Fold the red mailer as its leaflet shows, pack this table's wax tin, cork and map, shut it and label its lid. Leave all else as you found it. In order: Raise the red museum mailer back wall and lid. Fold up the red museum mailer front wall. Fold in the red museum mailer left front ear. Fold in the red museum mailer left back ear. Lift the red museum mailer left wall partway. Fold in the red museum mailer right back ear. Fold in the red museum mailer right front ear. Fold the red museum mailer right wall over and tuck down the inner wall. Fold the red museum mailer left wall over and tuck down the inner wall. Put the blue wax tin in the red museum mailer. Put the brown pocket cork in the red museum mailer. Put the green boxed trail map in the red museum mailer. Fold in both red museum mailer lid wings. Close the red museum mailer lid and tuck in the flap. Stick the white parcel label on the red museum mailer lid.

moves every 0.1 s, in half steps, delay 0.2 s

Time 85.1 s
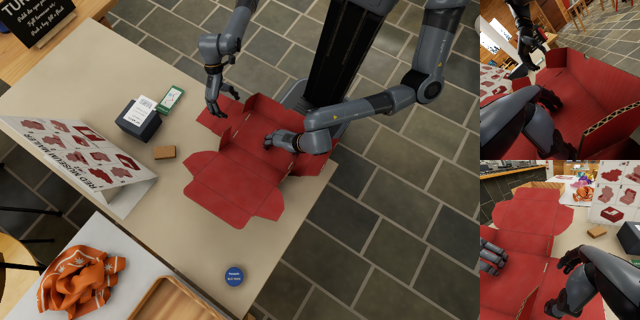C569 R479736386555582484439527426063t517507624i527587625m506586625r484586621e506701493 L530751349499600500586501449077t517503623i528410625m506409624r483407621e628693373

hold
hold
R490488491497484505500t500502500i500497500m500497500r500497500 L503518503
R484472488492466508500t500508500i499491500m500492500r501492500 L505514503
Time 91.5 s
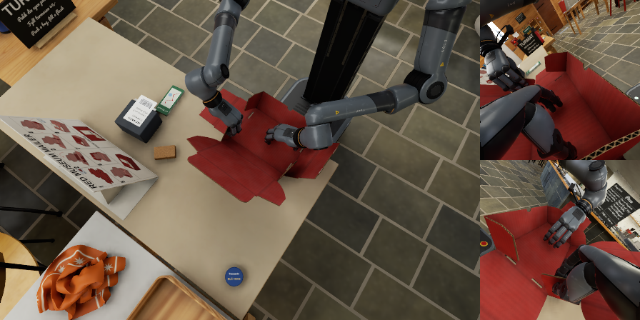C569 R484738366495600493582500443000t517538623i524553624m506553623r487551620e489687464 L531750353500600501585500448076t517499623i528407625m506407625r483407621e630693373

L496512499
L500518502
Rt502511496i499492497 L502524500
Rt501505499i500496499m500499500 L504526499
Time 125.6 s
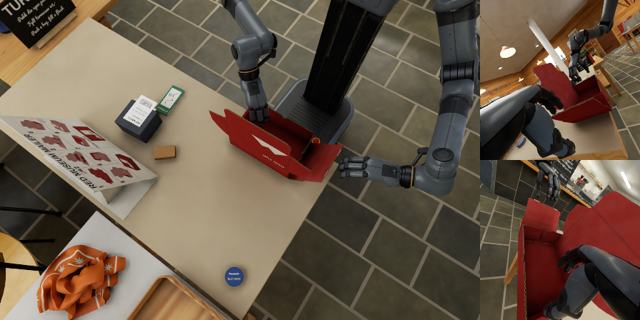C569 R507726370499600501542501409073t517502623i528591625m506592625r483592621e478679479 L582724315448584518581555478064t517493624i527413625m506413624r484413621e654691380

R499544463499432496500 L463580518502516517500
R499548477499454498500 L466570523
R500550492498478500500 L481542518
R502552500
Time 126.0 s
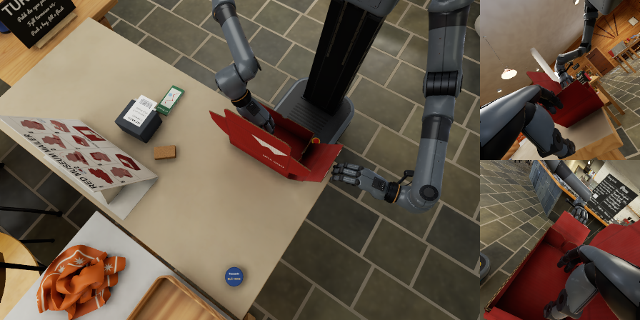C569 R507736362500600501581500441073t517502623i528591625m506592625r483592621e479675461 L575740317439574527568567470064t517493624i527413625m506413624r484413621e641692374

R502554500500500500500
R500554500 L500500500500500500500
R500544498 L500502498
R500534500
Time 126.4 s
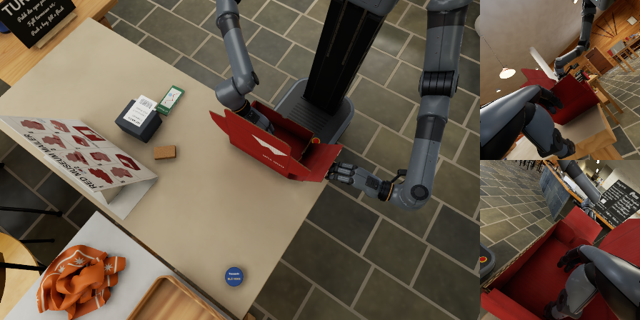C569 R508747362501600500583500444073t517502623i528591625m506592625r483592621e483679459 L575741318439575527568567470064t517493624i527413625m506413624r484413621e640692374

R500526500
R499524504
R497524503501500502500
hold
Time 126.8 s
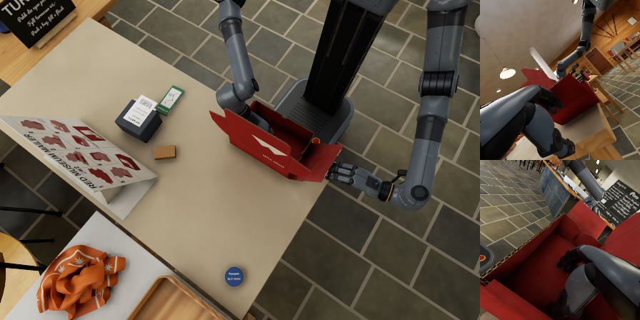C569 R508751361500600499583499444073t517501623i528591625m506590624r483592621e485680458 L575741319439574527568567469064t517493624i527413625m506413624r484413621e640692374

hold
Ri500501500m500502501 L497502497
Rt499501501 L494498501
Rt499502501m500503502 L475486510503502505500
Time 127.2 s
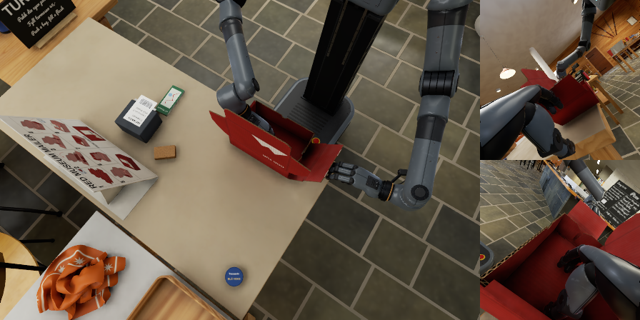C569 R508751361500600499583499444073t517501623i528591625m506590624r483592621e485680458 L575741319439574527568567469064t517493624i527413625m506413624r484413621e640692374

L455472524504506507500
L445464530506508510500
Ri500501500 L443464532505508512500
Rm500504502 L442476529507514514500
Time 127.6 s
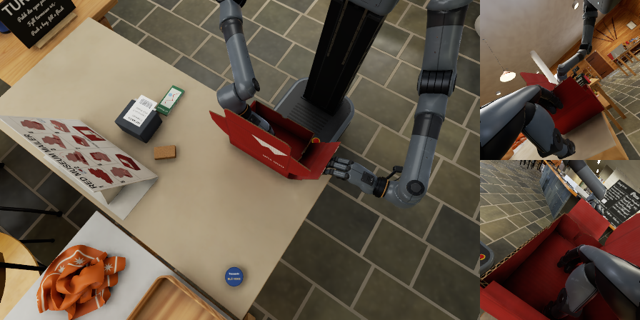C569 R508751361500600499583499444073t517501624i528591625m506590624r483592621e485680458 L567736324436571531564571469064t517493624i527413625m506413624r484413621e639694377

Rt499502500 L442492527509520514500
L443500523509516513500
Rm500505502 L446504526510512511500
L445510532506506508500
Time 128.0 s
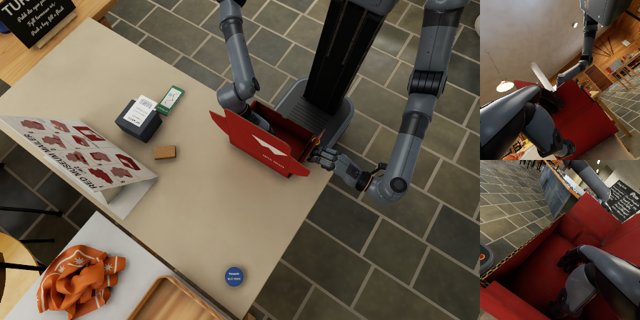C569 R508751361500600499583499444073t517502624i528592625m506590624r483592621e485680458 L554732332434561543551579467064t517493624i527413625m506413624r484413621e631695375

L443514533503502505500
L452520528500500500500
Rm500506502 L465524518496500493500
Rt499503500m500506501 L475526510485500478500m500499501
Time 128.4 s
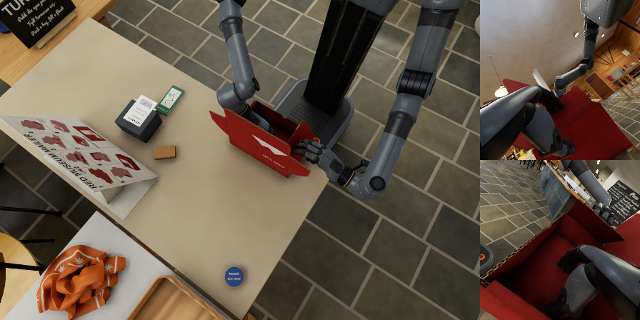C569 R508751361500600498583499444073t517502624i528592625m506590625r483592621e485680458 L544734338433559545548581467063t517493624i527413625m506414624r484413621e624696377

L482522506477500466500i500502500m500502501r500503500
Rm500506501 L486520507476498463500t500497500i500501500m500501500r500505500
L488522505477498466500t501492500i500502500m500502500
Rm500506502 L489522502477500466500r500503500
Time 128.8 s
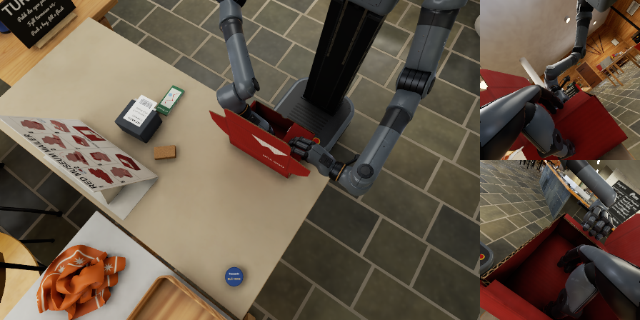C569 R508751361500600498583499444073t517502624i528592625m506591624r483592621e485680458 L542738340446576536563565457064t516494624i527414625m506414625r484415621e628698380

L492522500479500468500t501493500i500503500m500502500r500502500
L494520499483500475500i500504500m500503500r500503500
L496518499490500483500t500495500i500505500m500504500r500503500
Rt498502500 L499518498491500486500t500495500m500504500r500504500
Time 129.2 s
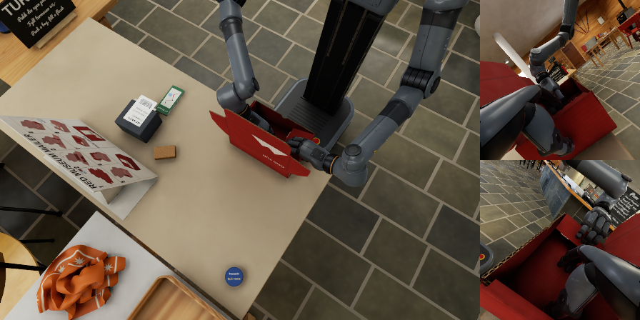C569 R508751362500600498583499444073t517502624i528592625m506591625r483592621e485680458 L541742340465591523575542449056t517488624i527416625m506416624r484419621e630698379

Rm500506501 L499518496491500486500t500495500i500504500m500504500
L499522496485500476500t500494500i500504500m500504500r500503500
Rm500507501 L499526498479500466500i500504500r500501500
L499528498474500463500t500495500i500504500m500504500r500501500
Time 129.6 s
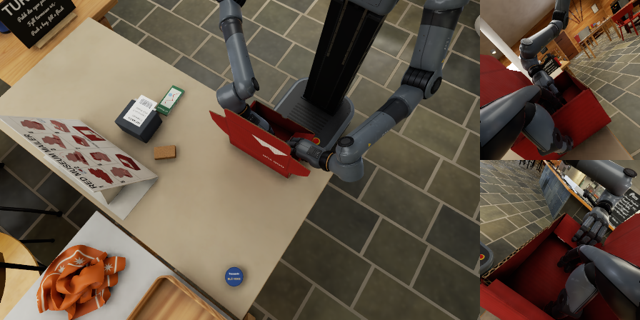C569 R508751362500600498583499444073t517502623i528592625m506591624r483592621e485681458 L542745340476596515579528446048t517485624i527420625m506420624r485422621e631697379

L499526498475500465500t500496499i500505499m500504499r500502500
Rt499501500 L501518494485500478500t500495500m500503500r500501500
L502508492t500495499i500504500m500503500r500501500
R500512502t499500500 L502504492500500498500i500503500m500503500r500501500
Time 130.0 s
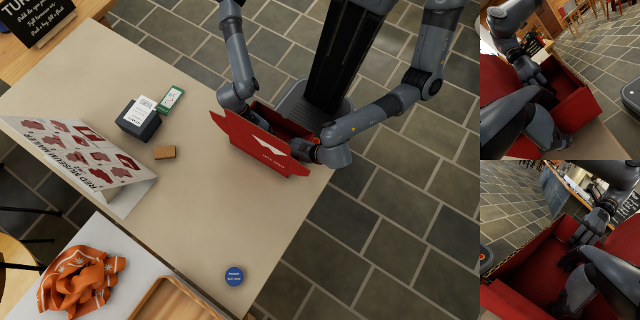C569 R507751362500600498583499444072t517503623i528592625m506592624r483592621e485680458 L543749340499600500583500444039t517479623i526424624m506424624r485424621e630696377

R500500502m500506502 L502504492t501496499i500504500m500503500
R500488500 L504502493t501495500i500505500m500504500r500501500
R500478500t501499500m500502501 Lt501494499r500502500
R500480500m500497499 Lt501493499i500505499m500504499
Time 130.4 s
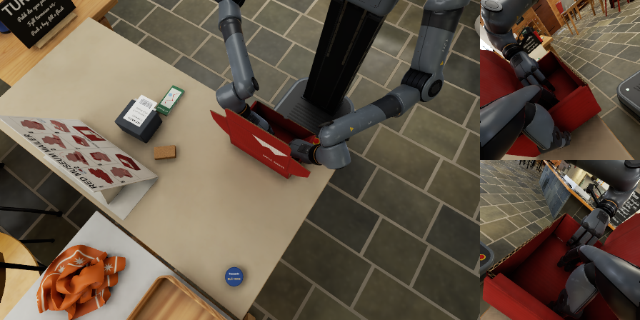C569 R507750362500600500583500444075t516503623i528592625m506597626r483592621e484680459 L543750339500600500583500444033t517476623i526427624m506426624r485424621e631696376

Rm500494499 Lt500493499i500506499m500505499
Rm500495499 L500502500r500502500
Rm500497499 Lt500494499
L500500500t500493499
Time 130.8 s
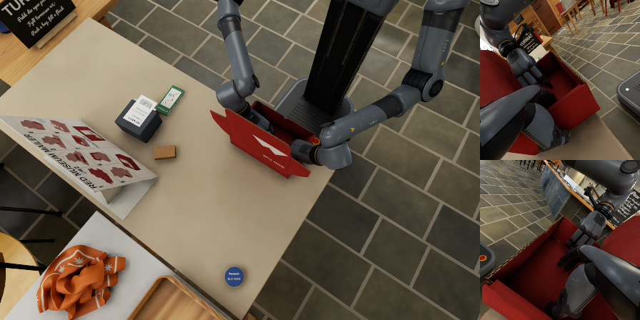C569 R507748362500600500583500444073t517503623i528592625m506592625r483592621e483679459 L544750339500600500583500444028t517473623i526430624m506429624r485427621e631696377

Lm500503500r500502500
Li500505499
R500500502 Lt501492498m500504499
hold
Lm500505499r500502500
hold
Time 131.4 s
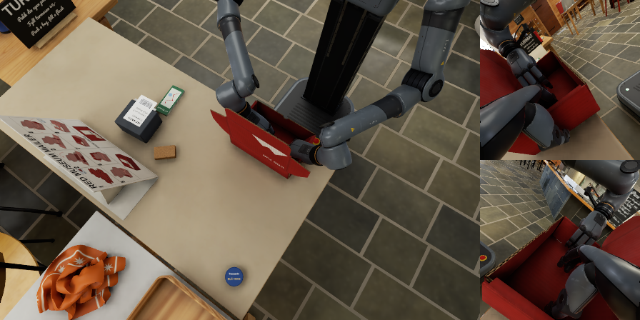C569 R507748362500600500583500444073t517503623i528592625m506591624r483592621e483679459 L544750339500600500583500444027t517473623i526430624m506429625r485429621e631696377

hold
R500476500t500494500i500505500m500505500r500505500 L500502498t501484496i499509498m500506498r500503499
R500450500t500489500i501510500m500511500r499509500 L502502499t502478493i499512497m500508497r500503499
R498438500t500485498i501510500m500516500r499511500e478476505 L505500497t502478493i499512497r500503499
R498442501t500484495i502515495m500517497r499515497 Lt503478493i499513497m500508498
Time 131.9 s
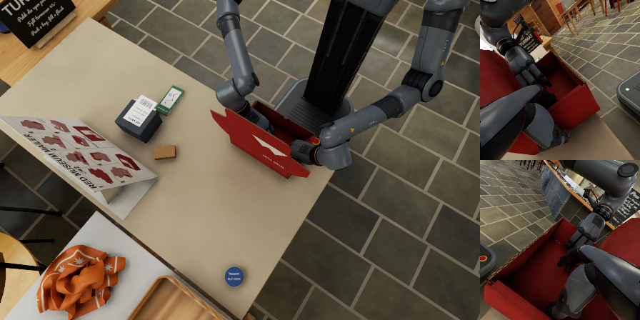C569 R507742362500600500583500444083t517497624i528597625m506596625r483596621e482678460 L544750338500600500583500444024t516472623i526431624m506431624r485431621e631696376

R491446510t500483493i501513494m500517493r498517494 L502500499t503478493m500509498r500503499
R481452518t500475488i502515491m500516490r498517491 Lt503478492i499515496m500510497
R466470531t501469477i502521484m500518486r498516490 Lt502479492i499516496m500511497r500504499
R460488538t500483487i502517486r498515488 L500500500t503478491r500503500
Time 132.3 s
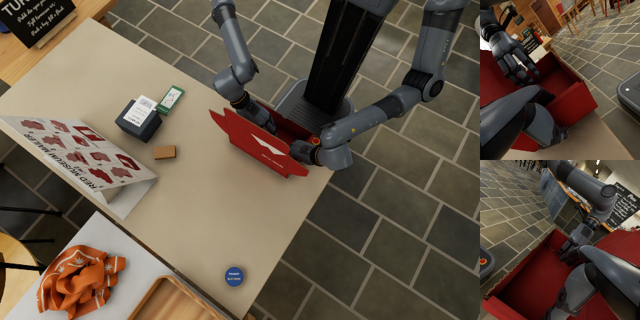C569 R505729365500600500583500444096t517473615i530615619m506620617r481618614e477673463 L544750338500600500583500444016t517466622i525434624m506434624r486433620e631696376

R457498543t500494494i501511490m500508493 Lt503477491i499514496m500509498
R459500544
R457500541 L500504500t503481492i499513496m500508498r500502500
R460502540 L500510502i499513496m500508498
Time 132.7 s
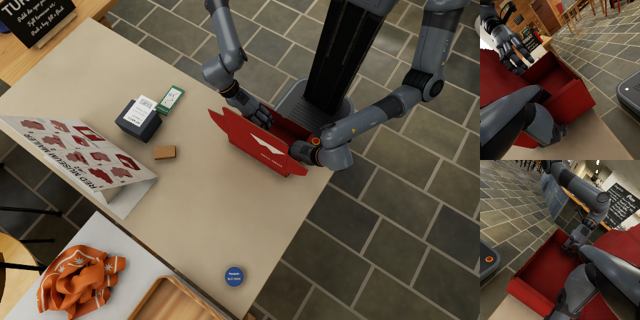C569 R495729374500600500583500444096t517464607i532629607m506631608r480630604e474671472 L544750338500600500583500444004t517459620i525439623m506438623r486435620e631696376

R475500525 L500512502t503482492i499514495m500509497r500502500
L500512500t503481492r500502500
L500514500
hold
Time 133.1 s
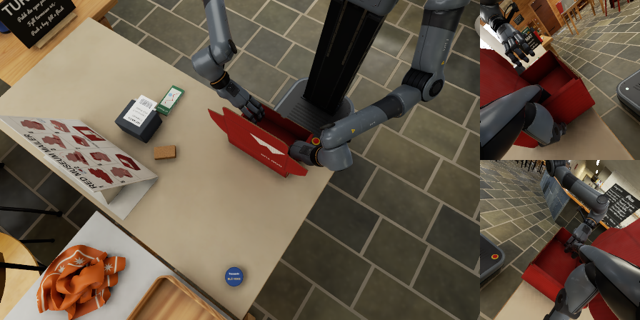C569 R491729378500600500583500444096t517464608i532629606m506631608r480630604e472670477 L544751338499600500583500444004t516460621i525440623m506440623r486438620e631696376

Lr500502500
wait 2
Lr500503499
hold
R497502495
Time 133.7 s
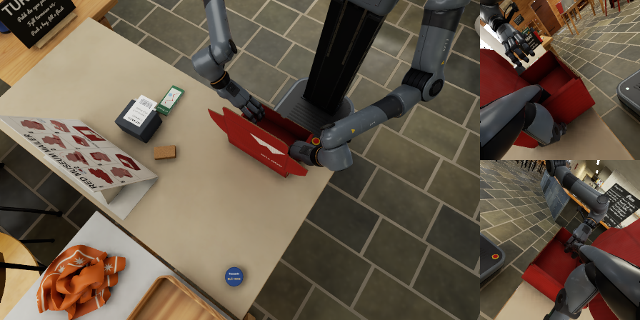C569 R491729378500600500583500444096t517464608i532629606m506631608r480630604e472670477 L544751338499600499583500444004t516460621i525440623m506440623r486439620e631696376

hold
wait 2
L502506500
L502500500
L500498500
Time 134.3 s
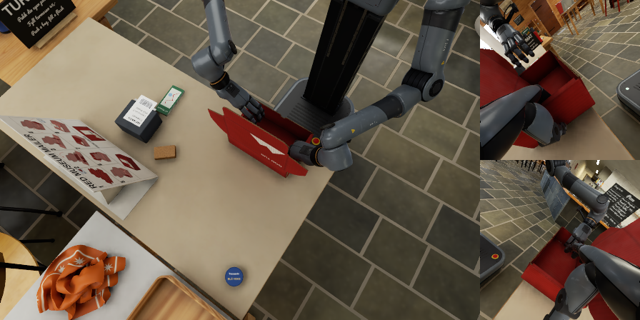C569 R491729378500600500583500444096t517464608i532629606m506631608r480630604e473670476 L544751338499600499583500444004t516460621i525440623m506440623r486439620e631696376

hold
hold
Lm500509497
L500500500 B503500500
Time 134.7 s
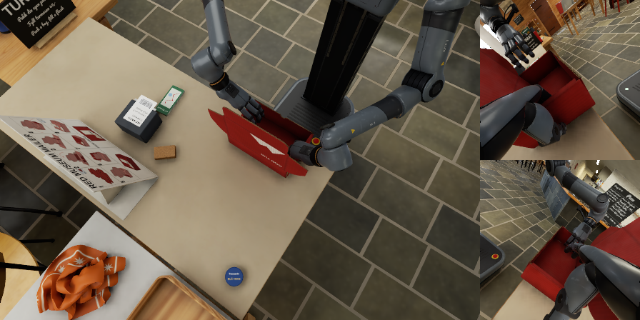C569 R491729378500600500583500444096t517464608i532629606m506631608r480630604e473670476 L544751338500600500583500444004t516460621i525440623m506440624r486439620e631696376

B512500500
B525500500
B538500500
B548500500
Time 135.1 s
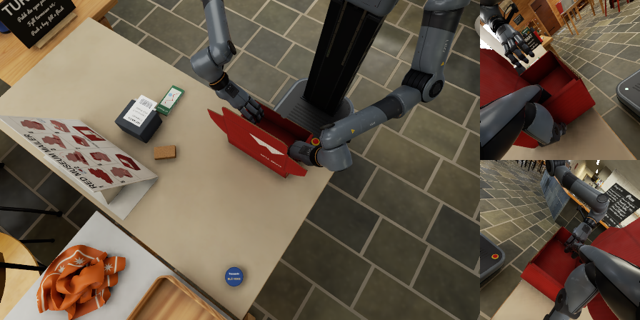C569 R490728376500600500583500444096t517464608i532629606m506631608r480630604e469670472 L543750336500600499583500444004t516461621i525441623m506440624r486439620e628696372

B556500500
B560500500
B561500500
B558500500
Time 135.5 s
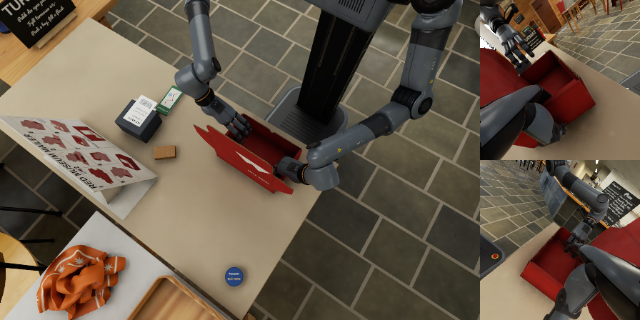C569 R476729358500600500583500444096t517464608i532629606m506631608r480630604e455670454 L529751318500600500583500444004t516461621i525441623m506440624r486439620e614696354

B553500500
B545500500
B535500500
B522500500
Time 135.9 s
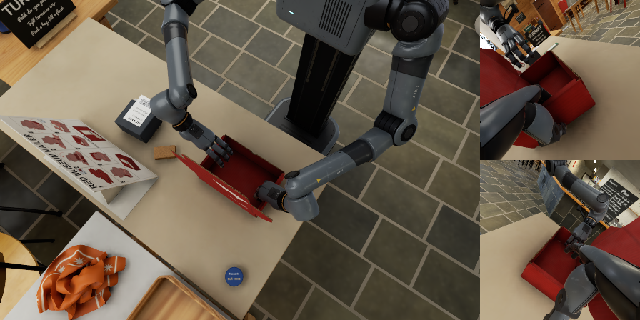C569 R461729338500600500583500444096t517464608i532629606m506631608r480630604e441670435 L514751298500600500583500444004t516461621i525441623m506440624r486439620e600696335

B509500500
hold
hold
L500496502t503481492i499512496m500509495r500503499 B500500500
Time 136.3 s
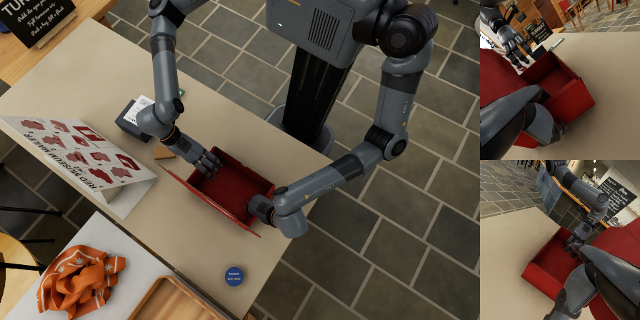C569 R456729332500600500583500444096t517464608i532629606m506631608r480630604e438670431 L509751292500600500583500444004t516461621i525441623m506440624r486439620e596696331

hold
hold
hold
hold
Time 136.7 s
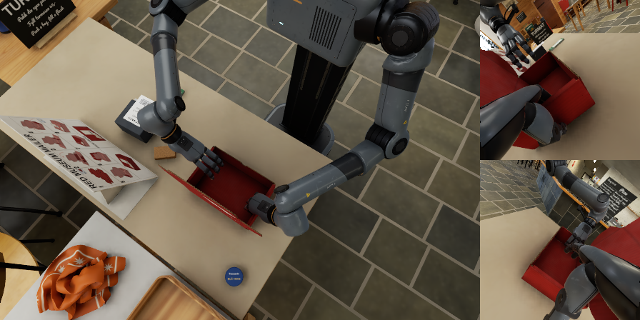C569 R456729332500600500583500444096t517464608i532629606m506631608r480630604e438670431 L509750292500600500583500444004t516461621i525441624m506440623r486440620e596696331

Lt502484495i500509497m500507497r500503499
Lt501497501i502490501m500498499r500499500
Lt498528505i505459498m500471501r498481502
Lt496561495i507438487m500450495r496457497
